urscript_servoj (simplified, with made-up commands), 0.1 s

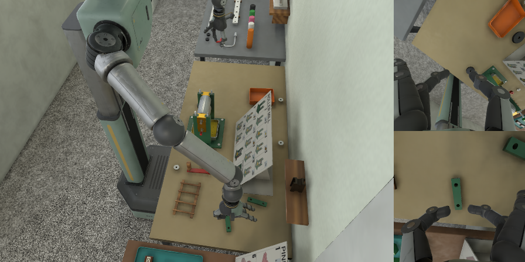R joints 68 41 -122 46 -43 16 95, 537 -491 58, 0 -1 -100, 98 21 -1, 30, tips 0 -25 129, 23 103 129, 0 23 131, -23 102 129. L joints 110 73 -122 125 -75 -3 -91, 392 364 324, 0 -1 -100, 63 -78 0, 38, tips 0 29 145, 23 -100 131, 0 -27 147, -23 -103 129. Torso joints 922. Base. Camera 533 -992 1277, -13 61 -78, 99 16 -5
right: servoj([1.1797, 0.7137, -2.1291, 0.8090, -0.7511, 0.2716, 1.6638])
right: rq_move(194)
right: set_thumb([0.000, -0.025, 0.129])
right: set_index([0.023, 0.103, 0.129])
right: set_middle([0.000, 0.023, 0.131])
right: set_ring([-0.023, 0.102, 0.129])
left: servoj([1.9135, 1.2665, -2.1312, 2.1784, -1.3176, -0.0443, -1.5887])
left: rq_move(179)
left: set_thumb([0.000, 0.029, 0.145])
left: set_index([0.023, -0.100, 0.131])
left: set_middle([0.000, -0.027, 0.147])
left: set_ring([-0.023, -0.103, 0.129])
set_torso([0.922])
set_base([0.000, 0.000, 0.0000])

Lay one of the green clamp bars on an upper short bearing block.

right: servoj([1.1559, 0.6911, -2.1274, 0.7686, -0.7375, 0.2840, 1.6611])
right: rq_move(195)
right: set_middle([0.000, 0.022, 0.130])
left: set_thumb([0.000, 0.028, 0.145])
left: set_index([0.023, -0.103, 0.128])
left: set_ring([-0.023, -0.104, 0.129])
set_base([0.000, 0.000, -0.0004])
